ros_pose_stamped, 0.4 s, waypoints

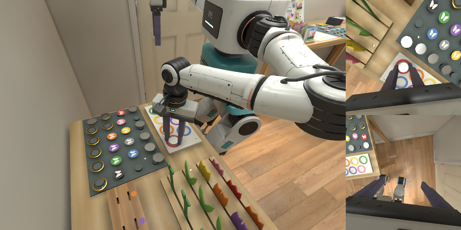R 348 -134 1030, 0 0 -100, 0 -100 0, 128. L 330 322 829, 0 0 -100, 88 -47 0, 36. Base. Camera 398 703 1285, -12 -74 -67, -99 14 2
right_pose: {position: {x: 0.3478, y: -0.1344, z: 1.0303}, orientation: {x: -1.000, y: 0.000, z: 0.000, w: 0.001}}
right_gripper: {position: 0.1280}
left_pose: {position: {x: 0.3303, y: 0.3223, z: 0.8288}, orientation: {x: 0.857, y: 0.516, z: 0.000, w: 0.001}}
left_gripper: {position: 0.0360}
base: {forward: 0.0000, left: 0.0000, turn_left: 0.000}

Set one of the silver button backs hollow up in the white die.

right_pose: {position: {x: 0.3480, y: -0.1344, z: 1.0302}, orientation: {x: -1.000, y: 0.000, z: 0.000, w: 0.001}}
left_pose: {position: {x: 0.3306, y: 0.3214, z: 0.8278}, orientation: {x: 0.857, y: 0.516, z: 0.000, w: 0.002}}
left_gripper: {position: 0.0510}
base: {forward: -0.0001, left: 0.0000, turn_left: 0.000}
